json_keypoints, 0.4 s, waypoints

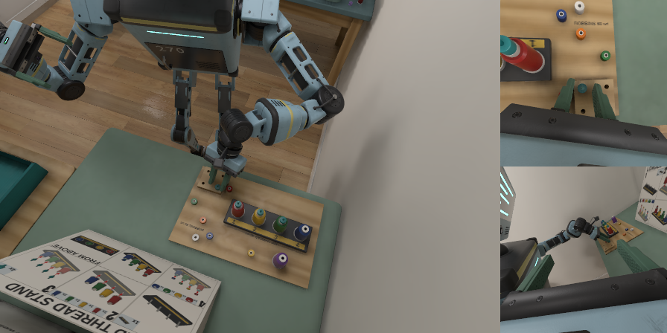R 381 -245 315, 26 96 -11, 89 -28 -36, 110. L 547 170 55, 43 -23 -87, -46 -89 0, 32. Base. Camera 860 259 778, -47 1 -88, -9 99 6
{"right": {"points": [349.7, -360.1, 327.7, 323.2, -226.7, 338.6, 438.7, -263.2, 291.4]}, "left": {"points": [494.7, 196.7, 159.4, 534.9, 146.6, 54.8, 558.9, 192.5, 54.9]}, "base": [0.0, 0.0, 0.000]}

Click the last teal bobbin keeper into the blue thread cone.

{"right": {"points": [349.6, -360.1, 327.5, 323.1, -226.6, 338.4, 438.6, -263.2, 291.2]}, "left": {"points": [494.4, 196.7, 143.6, 534.8, 146.9, 38.9, 558.6, 192.8, 39.0]}, "base": [0.0, 0.1, 0.000]}
